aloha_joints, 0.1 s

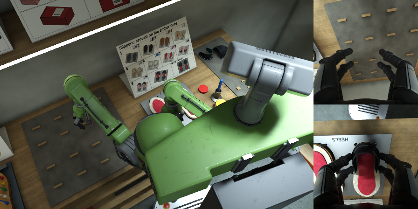R joints -36 -27 80 49 46 -129 -20, 396 29 53, 0 0 -100, -20 98 0, 58, tips 19 -37 146, 18 37 147, -18 39 147, -18 -39 147. L joints 29 -19 94 42 108 162 -10, 437 392 184, 0 0 -100, 0 100 0, 62, tips 19 39 147, 18 -39 147, -18 -39 146, -18 39 147. Torso joints 748. Base. Camera -196 302 1192, 52 -18 -84, -33 -94 0
[0.498, -0.333, 1.646, 0.738, 1.881, 2.821, -0.182, 0.49, 0.019, 0.039, 0.147, 0.018, -0.039, 0.147, -0.018, -0.039, 0.146, -0.018, 0.039, 0.147, -0.622, -0.463, 1.399, 0.856, 0.809, -2.250, -0.342, 0.46, 0.019, -0.037, 0.146, 0.018, 0.037, 0.147, -0.018, 0.039, 0.147, -0.018, -0.039, 0.147, 0.748, 0.000, 0.000, 0.000]

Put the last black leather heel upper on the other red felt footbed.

[0.498, -0.333, 1.647, 0.738, 1.881, 2.821, -0.182, 0.50, 0.019, 0.039, 0.147, 0.018, -0.039, 0.147, -0.018, -0.039, 0.146, -0.018, 0.040, 0.146, -0.622, -0.464, 1.400, 0.857, 0.809, -2.250, -0.342, 0.55, 0.019, -0.042, 0.146, 0.018, 0.042, 0.147, -0.018, 0.042, 0.147, -0.018, -0.043, 0.147, 0.748, 0.000, 0.000, 0.000]
